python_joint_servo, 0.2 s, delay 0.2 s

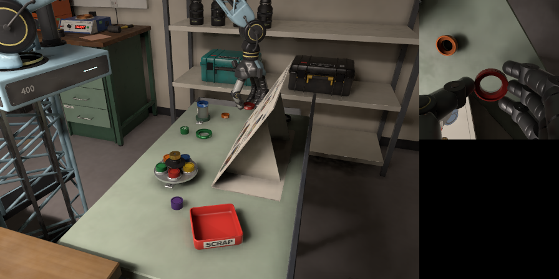R joints -62 55 -14 88 18 40 -22, 510 598 67, 0 -1 -100, 47 88 -1, 46, tips 0 -33 176, 30 27 177, 0 37 179, -30 27 177. Torso joints 628. Camera 960 -489 553, -44 76 -49, 87 50 -1
arm.servo_j([-1.089, 0.958, -0.244, 1.527, 0.310, 0.700, -0.378])
arm.gripper.move(0.046)
arm.move_thumb(0.000, -0.033, 0.176)
arm.move_index(0.030, 0.027, 0.177)
arm.move_middle(0.000, 0.037, 0.179)
arm.move_ring(-0.030, 0.027, 0.177)
torso.move(0.628)

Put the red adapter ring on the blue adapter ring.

arm.servo_j([-1.090, 0.947, -0.247, 1.527, 0.305, 0.715, -0.375])
arm.gripper.move(0.032)
arm.move_thumb(0.000, -0.029, 0.175)
arm.move_middle(0.000, 0.027, 0.177)
arm.move_ring(-0.030, 0.026, 0.177)
